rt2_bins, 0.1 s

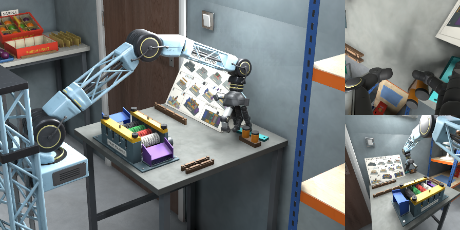R 826 -215 54, -29 -18 -94, 90 27 -34, 45, tips 0 -35 158, 30 127 155, 0 33 160, -30 124 157. Base. Camera -761 -1801 1104, 57 72 -40, 78 -62 0

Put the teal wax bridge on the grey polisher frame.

0 126 127 128 128 127 131 179 128 128 128 128 128 128 128 128 128 128 128 128 128 128 128
